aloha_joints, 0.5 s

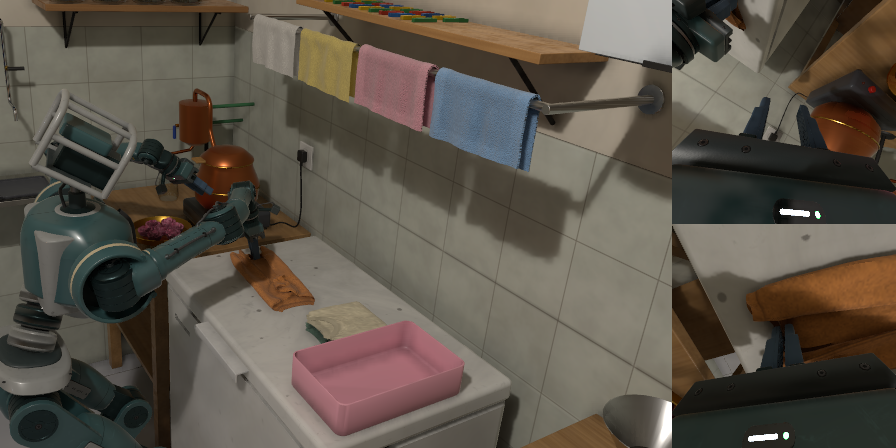R joints 103 -15 -107 48 -79 79 65, 550 112 16, 21 -2 -98, -6 -100 1, 5. L joints 143 79 -122 130 -106 65 -104, 464 299 166, 76 -8 -65, -19 92 -33, 38. Torso joints 261. Base. Camera -292 -1583 927, 51 77 -39, 85 -52 8
[2.504, 1.377, -2.126, 2.273, -1.842, 1.132, -1.823, 0.35, 1.790, -0.253, -1.867, 0.841, -1.372, 1.371, 1.132, 0.05, 0.261, 0.000, 0.000, 0.000]

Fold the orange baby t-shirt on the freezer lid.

[2.505, 1.376, -2.126, 2.274, -1.842, 1.133, -1.822, 0.35, 1.809, -0.203, -1.836, 0.891, -1.353, 1.363, 1.127, 0.06, 0.261, 0.000, 0.000, 0.000]
